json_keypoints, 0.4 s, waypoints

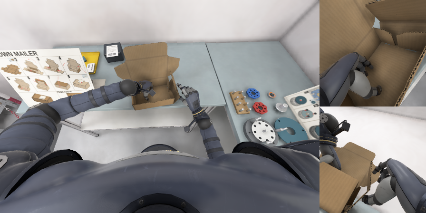R 449 -121 940, 83 51 -24, 21 13 97, 44, tips 15 6 125, 15 86 125, 6 44 74, -9 40 66, -21 40 59. L 477 43 867, -5 -13 -99, -93 37 0, 33, tips 15 -14 124, 15 -81 125, 6 -43 74, -10 -40 66, -21 -39 60. Base. Head -2 64. Camera 109 -3 1450, 44 -2 -90, -4 -100 0
{"right": {"points": [350.2, -182.3, 969.3, 442.7, -125.4, 909.0, 455.9, -117.0, 971.2], "thumb": [15.3, 6.0, 124.9], "index": [14.9, 86.3, 125.3], "middle": [6.3, 43.9, 74.4], "ring": [-9.5, 40.2, 65.7], "little": [-21.4, 39.5, 59.5]}, "left": {"points": [482.7, 58.2, 985.8, 452.3, 52.5, 866.8, 501.3, 32.7, 867.0], "thumb": [15.2, -14.1, 123.8], "index": [14.6, -80.9, 125.3], "middle": [6.4, -43.2, 74.5], "ring": [-9.8, -39.8, 65.8], "little": [-21.4, -39.1, 59.8]}, "base": [0.0, 0.0, 0.000], "head": [-0.042, 1.118]}

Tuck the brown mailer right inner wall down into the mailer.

{"right": {"points": [357.7, -171.8, 974.6, 445.3, -111.3, 913.3, 453.3, -95.4, 963.3], "thumb": [15.7, 10.9, 124.8], "index": [15.8, 81.0, 125.4], "middle": [6.3, 43.9, 73.8], "ring": [-9.5, 40.2, 64.2], "little": [-21.4, 39.5, 58.0]}, "left": {"points": [478.3, 60.7, 968.8, 443.1, 56.5, 850.0, 501.3, 33.1, 850.1], "thumb": [18.1, -4.1, 124.5], "index": [15.6, -80.9, 125.3], "middle": [6.4, -43.2, 74.6], "ring": [-9.9, -39.9, 65.5], "little": [-21.2, -39.1, 60.0]}, "base": [0.0, 0.0, 0.001]}
